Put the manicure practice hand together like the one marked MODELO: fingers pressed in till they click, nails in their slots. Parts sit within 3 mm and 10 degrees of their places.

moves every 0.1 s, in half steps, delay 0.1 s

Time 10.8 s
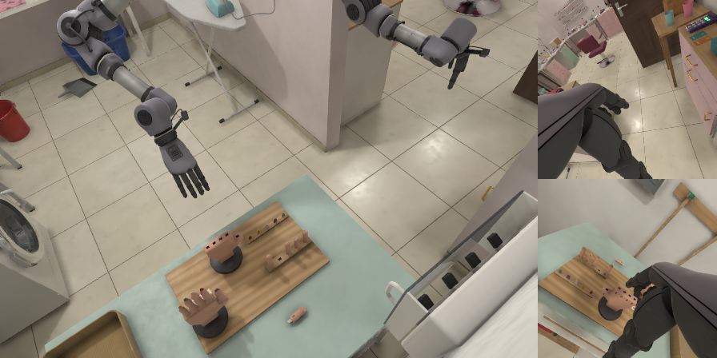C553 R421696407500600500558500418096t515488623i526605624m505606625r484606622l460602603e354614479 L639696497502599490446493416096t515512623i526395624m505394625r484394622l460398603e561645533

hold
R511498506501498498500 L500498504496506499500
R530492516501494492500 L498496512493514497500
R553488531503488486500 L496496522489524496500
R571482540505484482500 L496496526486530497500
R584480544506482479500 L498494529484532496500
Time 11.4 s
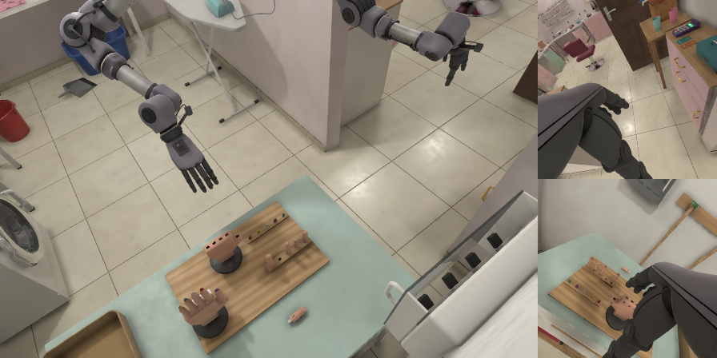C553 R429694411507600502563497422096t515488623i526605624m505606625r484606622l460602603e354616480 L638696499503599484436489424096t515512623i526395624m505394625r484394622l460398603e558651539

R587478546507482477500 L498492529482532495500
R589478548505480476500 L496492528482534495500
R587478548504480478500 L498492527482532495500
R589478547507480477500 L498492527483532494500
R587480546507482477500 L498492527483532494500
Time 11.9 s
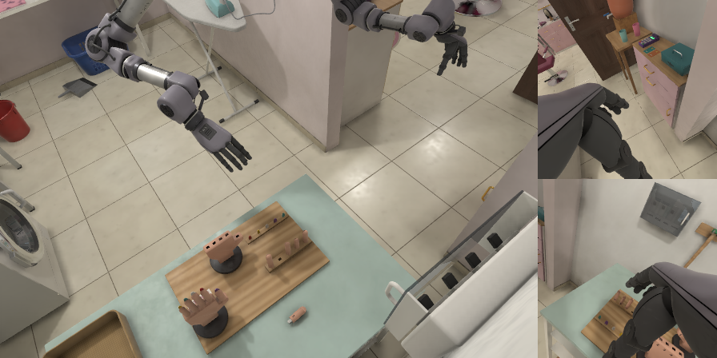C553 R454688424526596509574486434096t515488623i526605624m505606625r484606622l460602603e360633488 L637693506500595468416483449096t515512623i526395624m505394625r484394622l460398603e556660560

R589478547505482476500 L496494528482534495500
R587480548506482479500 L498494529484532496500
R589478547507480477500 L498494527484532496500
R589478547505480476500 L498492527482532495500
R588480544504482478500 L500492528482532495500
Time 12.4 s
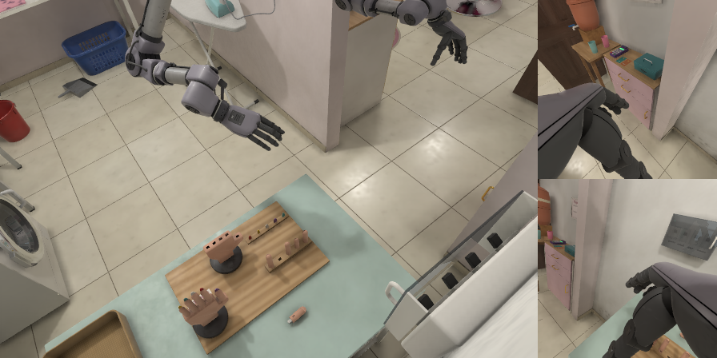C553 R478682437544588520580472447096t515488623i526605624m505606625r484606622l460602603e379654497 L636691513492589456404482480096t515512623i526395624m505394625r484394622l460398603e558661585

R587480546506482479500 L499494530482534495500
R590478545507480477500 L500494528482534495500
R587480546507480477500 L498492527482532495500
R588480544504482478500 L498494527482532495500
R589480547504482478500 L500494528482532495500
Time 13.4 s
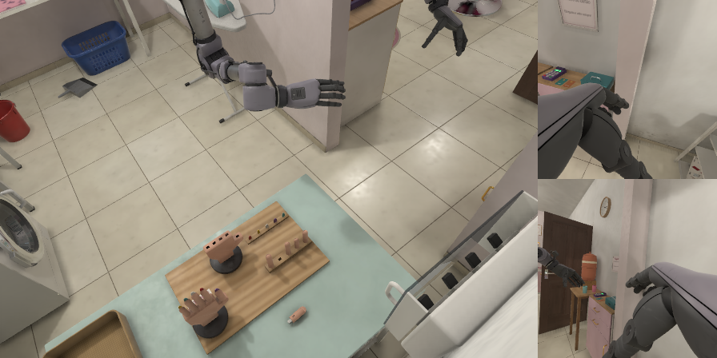C553 R525671462563564545578445470096t515488623i526605624m505606625r484606622l460602603e433671513 L634687526467575442410494544096t515512623i526395624m505394625r484394622l460398603e574631625

R512496507 L503496520488524498500
L501496513492516499500
L500496506496508499500
hold
L498500499
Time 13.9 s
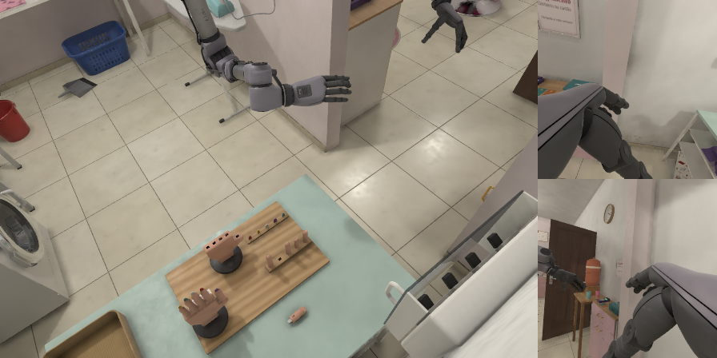C553 R528670463564561547577442472096t515488623i526605624m505606625r484606622l460602603e438670514 L634686530460571442418500557096t515512623i526395624m505394625r484394622l460398603e581620626

hold
hold
B500498499
B501493498
B502486495
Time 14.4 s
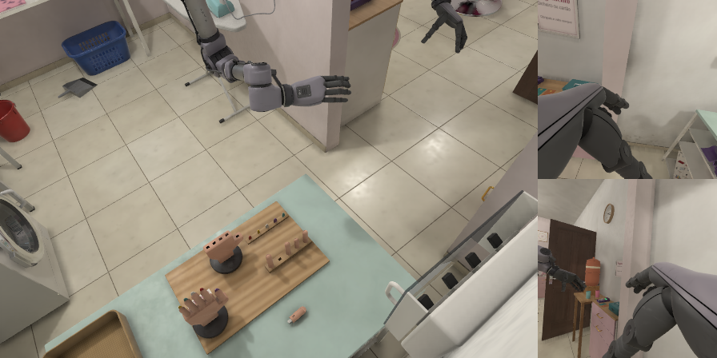C553 R527670463564561547576442472096t515488623i526605624m505606625r484606622l460602603e437670513 L633686530460571442418500557096t515512623i526395624m505394625r484394622l460398603e580620626

R499500497 B503478492
B504470489
B505463487
B505457485
B506451483
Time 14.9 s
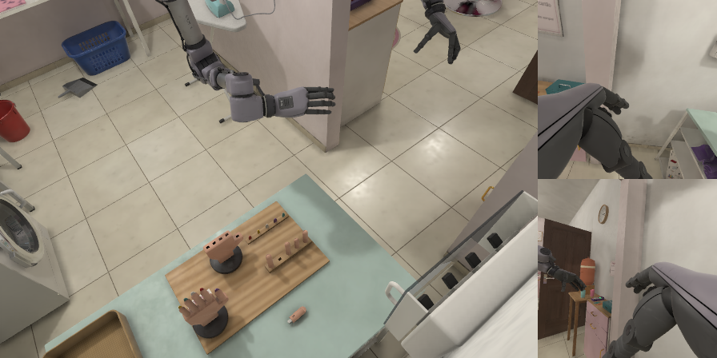C553 R513670450565561544575442469096t515488623i526605624m505606625r484606622l460602603e427670506 L621686513457571444420500560096t515512623i526395624m505394625r484394622l460398603e573620613

B507447481
B507441480
B507436478
B508434477
B508430475
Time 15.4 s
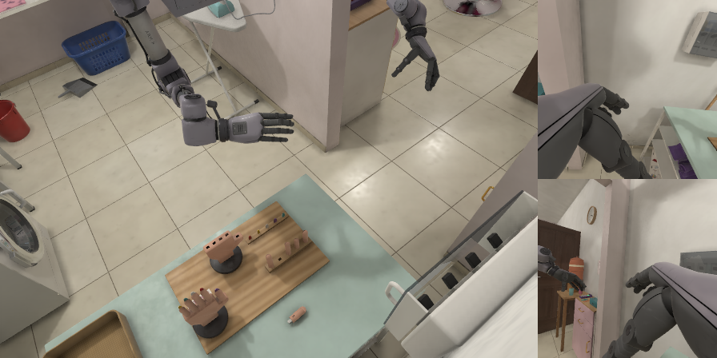C553 R481670427568561539573442463096t515488623i526605624m505606625r484606622l460602603e401670489 L594686482453571447425500566096t515512623i526395624m505394625r484394622l460398603e555620586

B509429475
B508428475
B508427474
B508427474
B509429475
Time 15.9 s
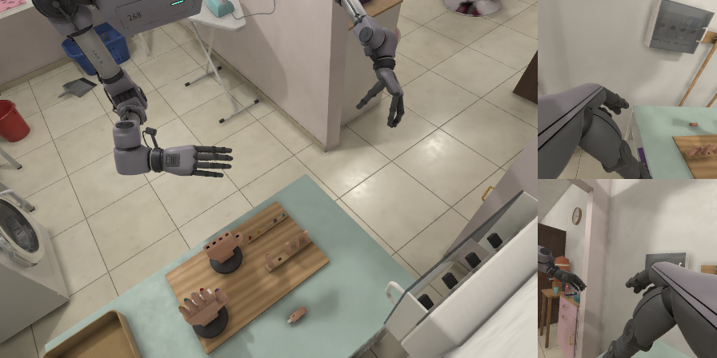C553 R440670401572561533569442456096t515488623i526605624m505606625r484606622l460602603e366670471 L557686445449571452432500573096t515512623i526395624m505394625r484394622l460398603e528620553

B508434477
B507437478
B507439478
B507444480
B507449482
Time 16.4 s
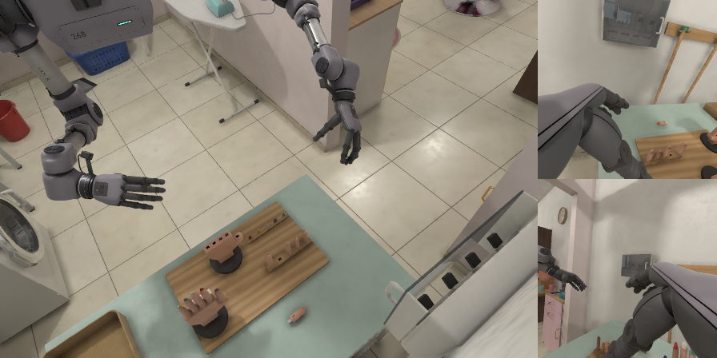C553 R400670381574561526565442451096t515488623i526605624m505606625r484606622l460602603e331670456 L521686414445571457438500579096t515512623i526395624m505394625r484394622l460398603e500620524

B506455484
B505462486
B504469489
B503476492
B502483494
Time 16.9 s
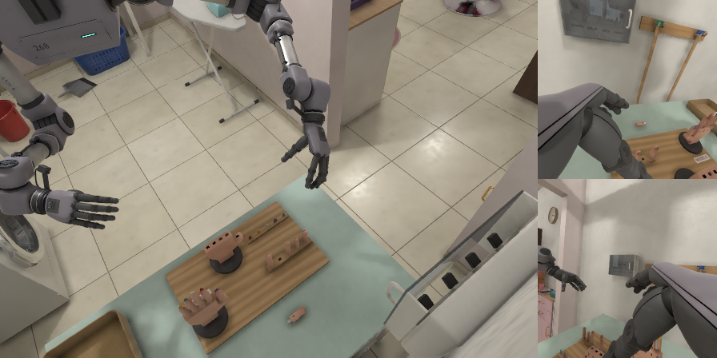C553 R375670370576561523562442447096t515488623i526605624m505606625r484606622l460602603e309670449 L497686397442571460442500582096t515512623i526395624m505394625r484394622l460398603e481620506

B501491497
hold
hold
Lt500496501i500503501m500505500r499493498l499496498
Lt500481501i500504501m500519500r498480491l498492495
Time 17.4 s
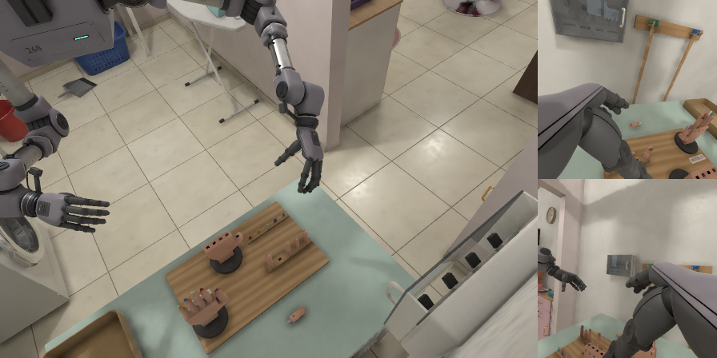C553 R372670369576561522562442447096t515488623i526605624m505606625r484606622l460602603e304670448 L494686395442571460443500582096t515512623i526395624m505394625r484393622l460398603e477620503

Lt499474502i499514504m500522501r498480490l499494496
Lt500475500i499514503m500519500r498482490l499494495
Lm500516500r499490494l499494495
Li500499500m500510499l499494495
Lr500499499l499494495
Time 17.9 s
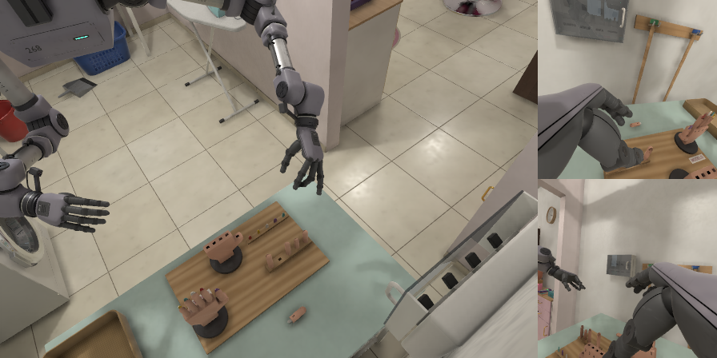C553 R371670369576561522562442447096t515488623i526605624m505606625r484606622l460602603e304670447 L494686395442571460443500582047t515481625i524414629m505423626r481367609l459391598e477620503

Ll499494495
Li500499500l499494495
Li500501500l499495495
Ll499495494
Li500502500l499495494
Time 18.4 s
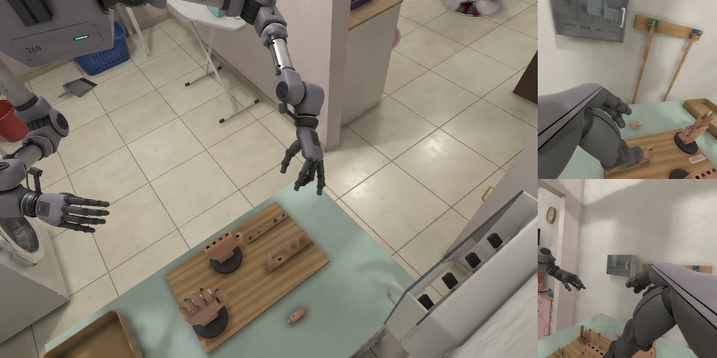C553 R371670369576561522562442447096t515488623i526605624m505606625r484606622l460602603e304670447 L494686395442571460443500582048t515480625i524409628m505426625r481367608l457384592e477620503

Li500504500l499495494
Li500505500l499495494
Li499505500l499495494
L498500499i499506499l499495494
Li499506499l499497496
Li500506499l500499498
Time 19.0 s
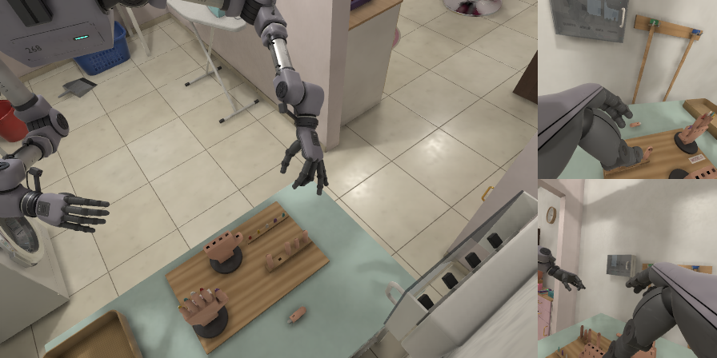C553 R371670369576561522562442447096t515488623i526605624m505606625r484606622l460602603e304670447 L494686395442571460443500582043t515480625i524418628m505426625r481367608l456377585e477620503

Li499506498l500501501
Li499506498
R500502500 L500504500l500501501
R500512500e500512500 L500512500e500512500
R500524500e500526500 L500524500e502522501
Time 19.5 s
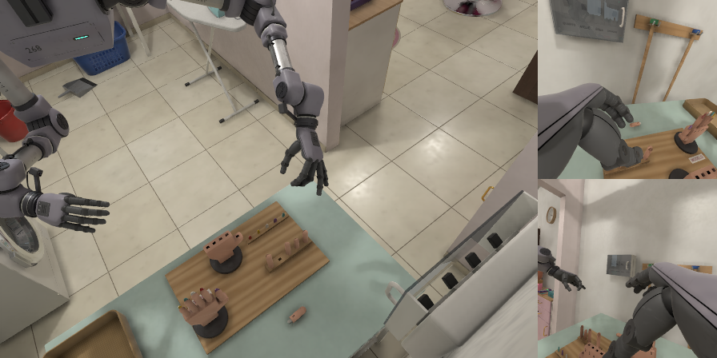C553 R371671369576561522562442447096t515488623i526605624m505606625r484606622l460602603e304670447 L494687395442571460443500582039t515480625i523426625m505426625r481367608l456378585e477621503

R500536500e500538500 L500536500e502534501
R500546500e498542499 L500546500e498548499
R500552500e497542501 L500552500e494556498
R500550500e497542501 L500550500e494554498
R500546500e497542501 L500546500e498548499
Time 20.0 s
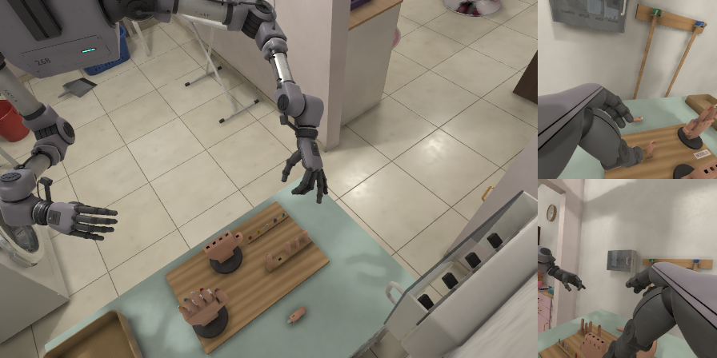C553 R371682369576561522562442447096t515488623i526605624m505606625r484606622l460602603e304679448 L494698395442571460443500582039t515480625i523426625m505426625r481367608l456378585e476631503

R500538500e500540500 L500536500e502536501
R500538500e500540500 L500538500e502538501
R500540500e500542500 L500542500e500542500
R500542500e500544500 L500542500e500544500
R500540500e500542500 L500540500e502540501
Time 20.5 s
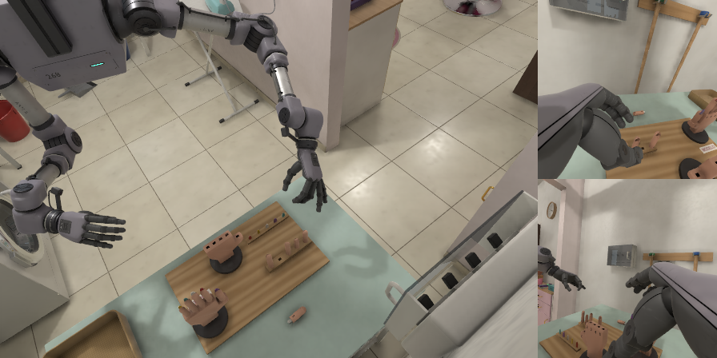C553 R371694369576561522562442447096t515488623i526605624m505606625r484606622l460602603e304691448 L494710395442571460443500582039t515480625i523426625m505426625r481367608l456378585e476643503

R500542500e500542500 L500542500e500544500
R500540500e500540500 L500540500e500540500
R500538500e500540500 L500538500e502538501
R500540500e500540500 L502538501e500538500
R500540500e500540500 L500540500e500540500
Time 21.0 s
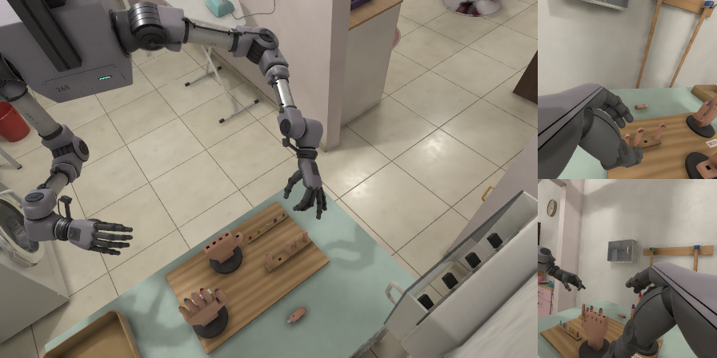C553 R371705369576561522562442447096t515488623i526605624m505606625r484606622l460602603e304702448 L494720395442571460443500582039t515480625i523426625m505426625r481367608l456378585e476654503

R500532500e502540501 L500532500e504532501
R500520500e503534499 L500520500e508516501
hold
L500502500
hold
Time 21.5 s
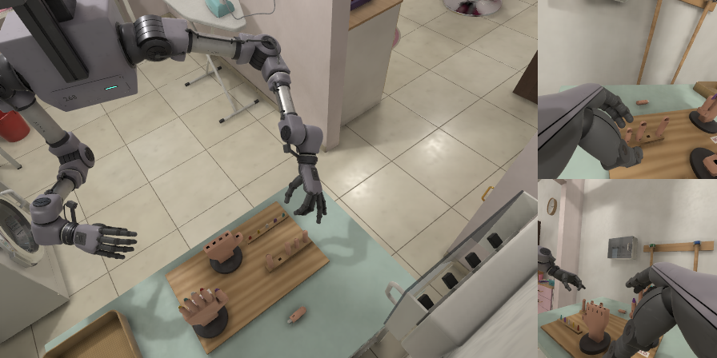C553 R371710369576561522562442447096t515488623i526605624m505606625r484606622l460602603e304711447 L494726395442571460443500582039t515480625i523426625m505426625r481367608l456378585e477660503

hold
hold
L513514488
L525532473497500501500
L538550457496498505500
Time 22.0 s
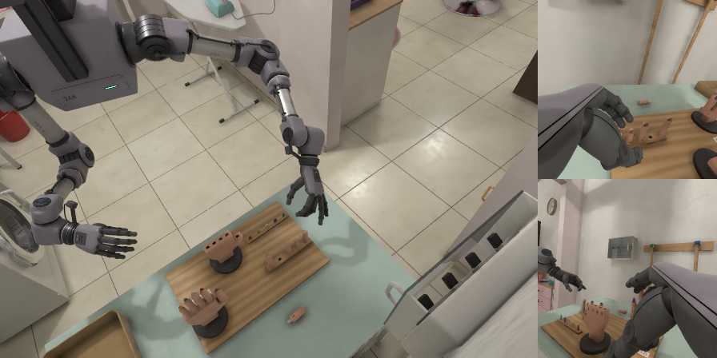C553 R372711369576561522562442447096t515488623i526605624m505606625r484606622l460602603e304710447 L496728393442571460443500582039t515480625i523426625m505426625r481367608l456378585e476663502

L545560449495498507500
L533562453
L520560465499500502500
L505554481500500500500
L497544490
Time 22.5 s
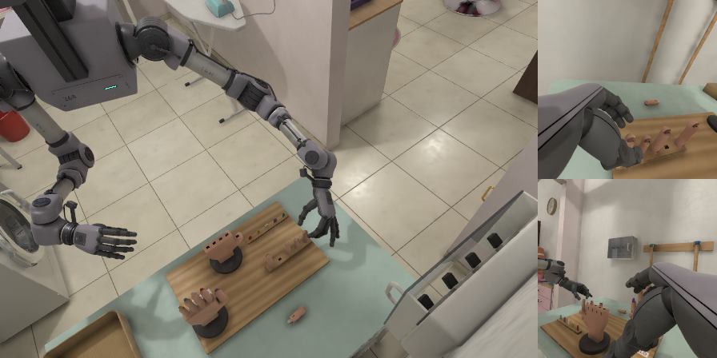C553 R371711369576561522562442447096t515488623i526605624m505606625r484606622l460602603e304710448 L503743382439567458443500582039t515480625i523426625m505426625r481367608l456378585e467682479

L494524498
hold
L502502501
hold
hold
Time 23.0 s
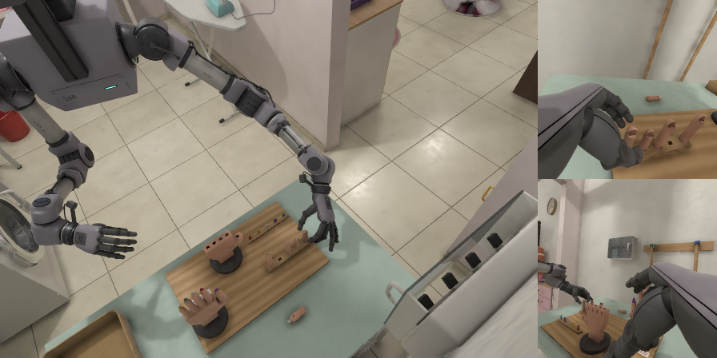C553 R371711369576561522562442447096t515488623i526605624m505606625r484606622l460602603e304710447 L503748381439567458443500582039t515480625i523426625m505426625r481367608l456378585e465684474

Li499508500m500507500
Lt500485500i499509501m500510502
Lt500481500i499509501m500510502
Li499510500m500512500
Li499510499m500511498
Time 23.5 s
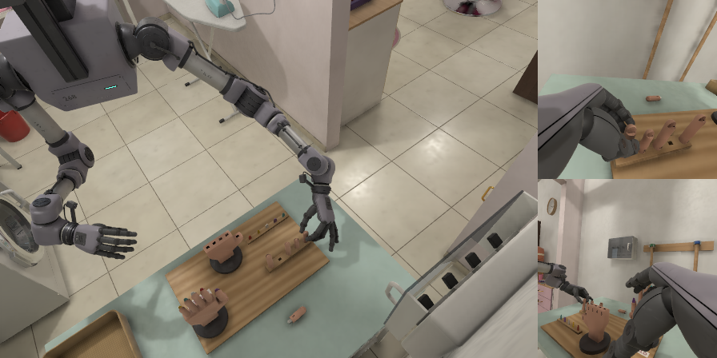C553 R371711369576561522562442447096t515488623i526605624m505606625r484606622l460602603e304710447 L503748381439567458443500582015t515466625i522436626m505436627r481367608l456378585e465684474

Lt500492498i499511498m500514496
Lt501484495i499510499m500515495
Lt501482494i499510498m500516494
Lt501479493i499513496m500516493
Lt501476492i499514495
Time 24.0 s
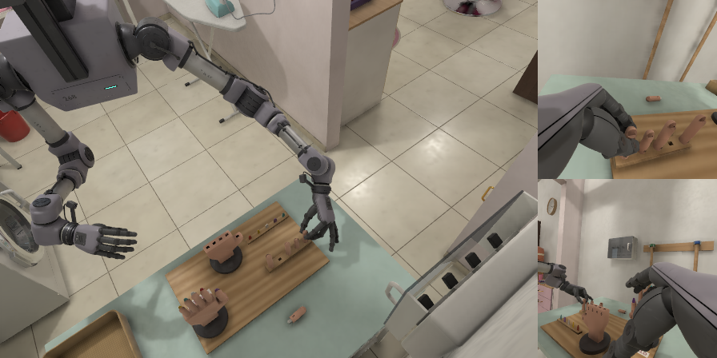C553 R371711369576561522562442447096t515488623i526605624m505606625r484606622l460602603e304710447 L503748381439567457443500582011t514469626i521444627m505442627r481367608l456378585e465684474

Lt502472491
hold
L499498502
L497480501
L492460499
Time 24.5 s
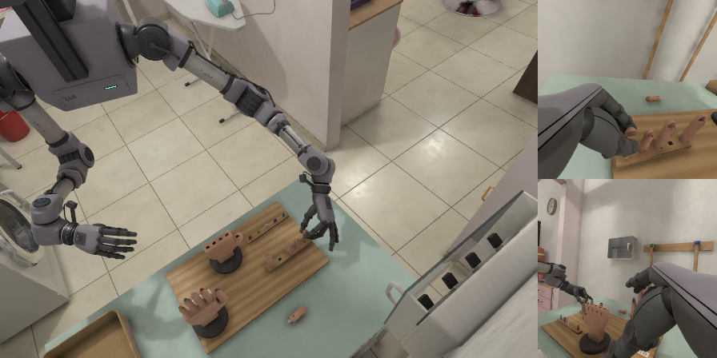C553 R371711369576561522562442447096t515488623i526605624m505606625r484606622l460602603e304710447 L503747382439567458443500582010t513469626i521445626m505442627r481367608l456378585e465684474

L466450494
L436448489
L413450486500500500500
L407450486501502498500
L406448484
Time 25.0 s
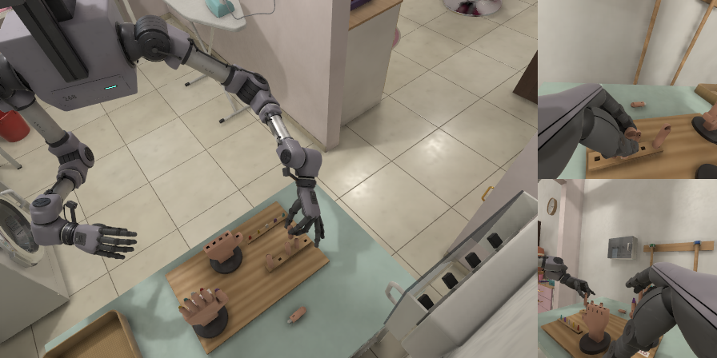C553 R371711369576561522562442447096t515488623i526605624m505606625r484606622l460602603e304710447 L488734379440568458443500582010t513469626i521445626m505442627r481367608l456378585e465684488

L408450482500502500500
L406450484
L407450486500502500500
L409452485501502498500
L409450485
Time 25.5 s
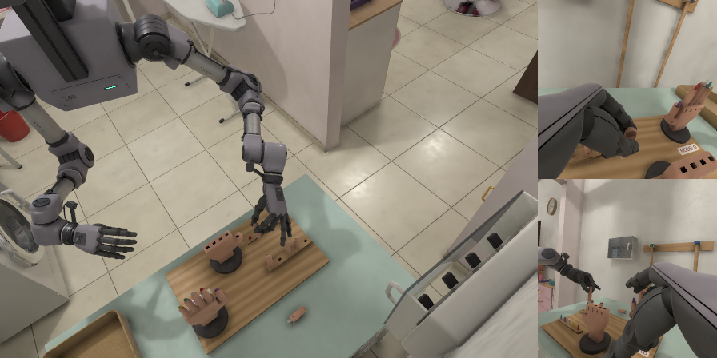C553 R371711369576561522562442447096t515488623i526605624m505606625r484606622l460602603e304710447 L463721376441569459444500583010t513469626i521445626m505442627r481367608l456378585e458688496

L412452484
L417458488503502499500
L440482501
L463506512
L482512513
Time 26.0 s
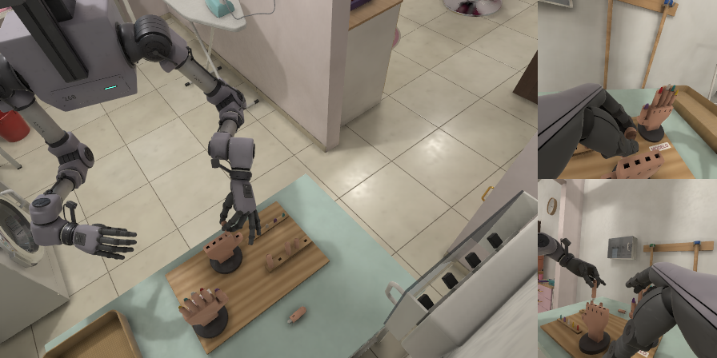C553 R371711369576561522562442447096t515488623i526605624m505606625r484606622l460602603e304710447 L443712374441571461444500583010t513469626i521445626m505442627r481367608l456378585e443700491

hold
hold
hold
L500504500499498502500
L498506499501496503500
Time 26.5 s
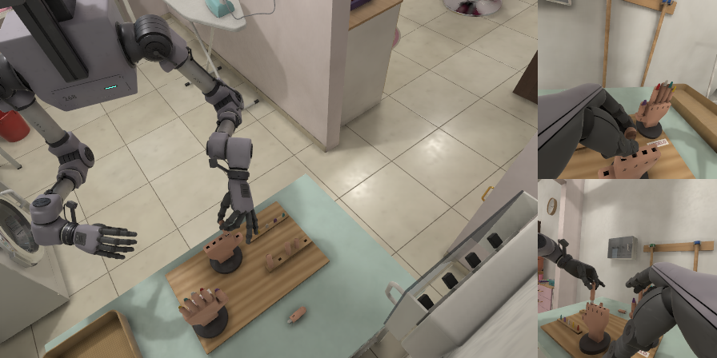C553 R371711369576561522562442447096t515488623i526605624m505606625r484606622l460602603e304710447 L442713375441571461444500583010t513469626i521445626m505442627r481367608l456378585e440701493

hold
L498502499
L500508500
L500514500
L500510500
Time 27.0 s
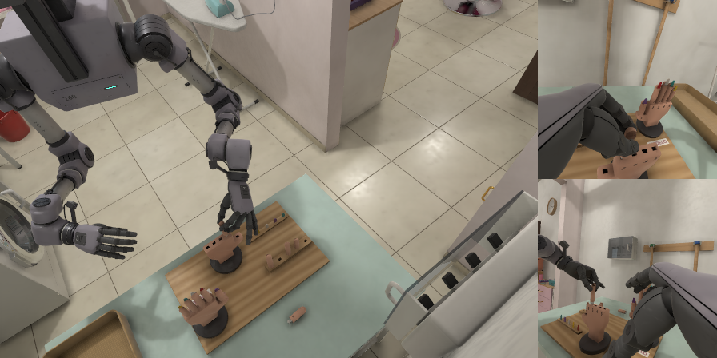C553 R371711369576561522562442447096t515488623i526605624m505606625r484606622l460602603e304710447 L442715375441570460443499582010t513469626i521445626m505442627r481367608l456378585e438702492

L500504500
hold
hold
L499512502
L499522504
L496528505
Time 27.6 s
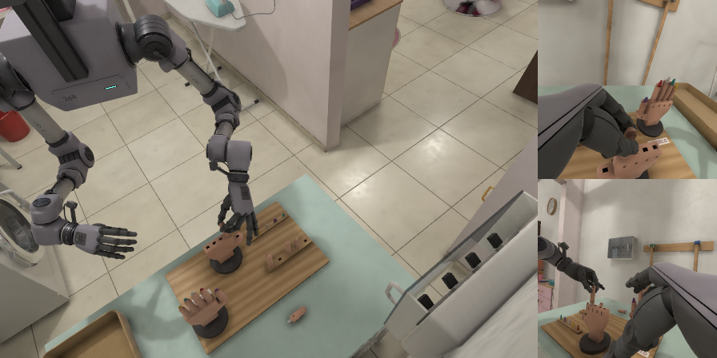C553 R371711369576561522562442447096t515488623i526605624m505606625r484606622l460602603e304710447 L442717375441570460443499582010t513469626i521445626m505442627r481367608l456378585e437702493

L495532507
L495532509
L495530509504500500500
L495528509
L495526509
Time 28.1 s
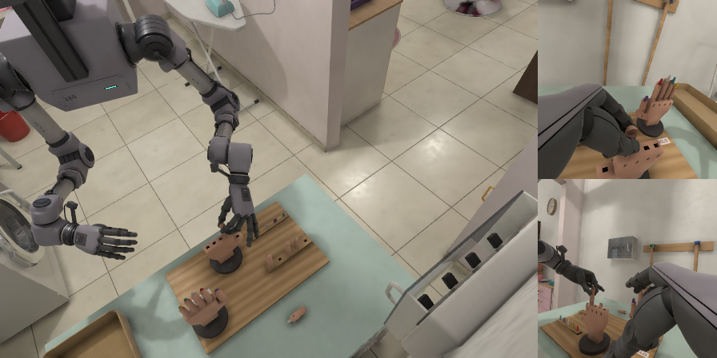C553 R372711368576561522562442447096t515488623i526605624m505606625r484606622l460602603e304710447 L441718375441570459443501582010t515469626i521445626m505443627r481367608l456378585e436703494

L498518506
L499512504
L499510504
hold
hold
Lt501517499i501491501m500488500
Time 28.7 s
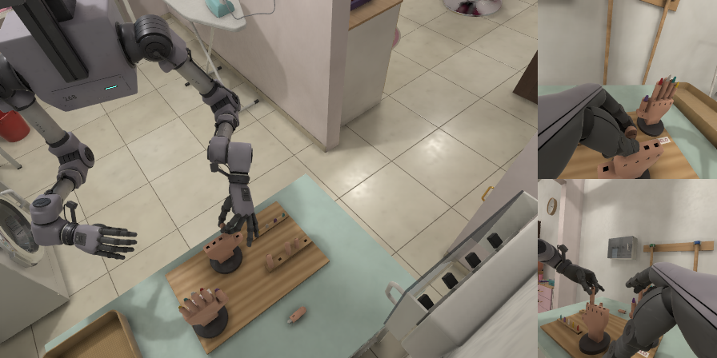C553 R371711369576561522562442447096t515488623i526605624m505606625r484606622l460602603e304710447 L442718375441570460443500582010t514469626i521445626m505443627r481367608l456378585e437703493

Lt503523497m500490499
L497510501t505523497i501490501m500490499
Lt500514498i501490500m500488500
Lt498498500i501490499m500492500
Lt497491501i501492499m500496500
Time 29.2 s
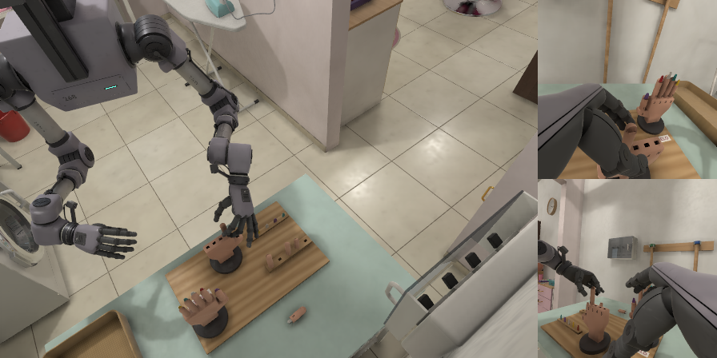C553 R371711369576561522562442447096t515488623i526605624m505606625r484606622l460602603e304710447 L441719375441570460443499582047t517492623i522432627m505428626r481367608l456378585e436703493

Lt499490501i500496499
hold
Lt500496500
Lt500498500
hold
hold
